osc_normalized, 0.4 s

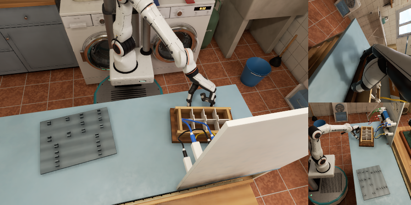R 500 395 831, 49 -9 -87, 12 99 -3, 73, tips 14 2 176, 22 132 178, 9 62 105, -14 57 93, -30 56 84. Camera 1043 23 1733, -54 11 -84, 13 99 5

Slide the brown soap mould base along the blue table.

[-0.051, -0.434, 0.002, -0.001, -0.012, -0.001, -0.10, 0.050, -0.006, 0.001, 0.000, 0.000, 0.000, 0.000, 0.000, 0.000, 0.000, 0.000, 0.000, 0.000, 0.000, 0.000]
